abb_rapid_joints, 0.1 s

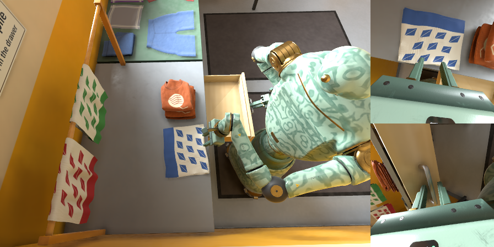R joints -12 45 -97 108 -19 -134 91, 60 -268 721, 77 -32 -55, -52 20 -83, 27. L joints 79 -2 -82 90 81 -107 101, 478 -116 941, 40 -15 -90, -37 -93 -1, 40. Torso joints 313. Base. Camera 696 168 1896, -16 -38 -91, -92 39 -1
T_ROB_R: MoveAbsJ [-11.6,45.3,-97.1,107.9,-19.5,-133.8,91.0], vmax, fine, tool0;
T_ROB_R: g_MoveTo 26.8;
T_ROB_L: MoveAbsJ [78.9,-1.9,-82.4,90.5,81.3,-107.3,101.1], vmax, fine, tool0;
T_ROB_L: g_MoveTo 40.4;
Set_torso [312.8];
Set_base [0.0,0.0,0.0];

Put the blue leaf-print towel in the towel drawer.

T_ROB_R: MoveAbsJ [-14.5,44.9,-96.6,108.7,-20.6,-136.1,91.5], vmax, fine, tool0;
T_ROB_R: g_MoveTo 30.8;
T_ROB_L: MoveAbsJ [78.9,-1.9,-82.4,90.6,81.3,-107.4,101.2], vmax, fine, tool0;
Set_base [-0.1,0.1,0.0];
